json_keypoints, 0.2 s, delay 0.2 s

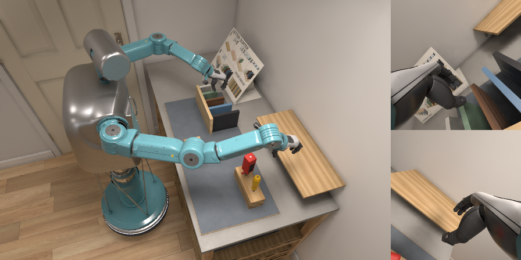R 706 -411 309, 8 6 -100, 100 4 8, 62, tips 15 8 125, 21 85 125, 4 85 125. L 619 142 190, 5 3 -100, -99 -9 -6, 30, tips 15 -24 125, 21 -69 125, 4 -69 126. Base. Camera 197 -922 1219, 16 61 -78, 97 -26 0
{"right": {"points": [696.5, -418.1, 428.2, 664.8, -412.4, 305.5, 746.5, -408.8, 312.1], "thumb": [14.8, 8.2, 124.6], "index": [20.9, 85.1, 125.4], "middle": [4.2, 85.4, 125.3]}, "left": {"points": [613.0, 138.4, 309.7, 594.6, 139.6, 188.5, 644.0, 144.1, 191.3], "thumb": [14.8, -24.3, 124.7], "index": [21.2, -68.7, 125.2], "middle": [4.2, -69.3, 125.6]}, "base": [0.0, 0.0, 0.000]}

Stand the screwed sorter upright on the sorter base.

{"right": {"points": [692.9, -415.8, 431.1, 661.7, -410.4, 308.3, 743.5, -406.7, 315.1], "thumb": [15.0, 8.2, 124.6], "index": [20.9, 85.1, 124.7], "middle": [4.0, 86.0, 125.3]}, "left": {"points": [609.7, 140.5, 311.3, 591.9, 141.5, 190.1, 641.2, 145.9, 193.0], "thumb": [14.9, -24.3, 124.7], "index": [21.1, -68.7, 125.3], "middle": [4.2, -70.1, 125.5]}, "base": [-2.1, 0.7, 0.000]}
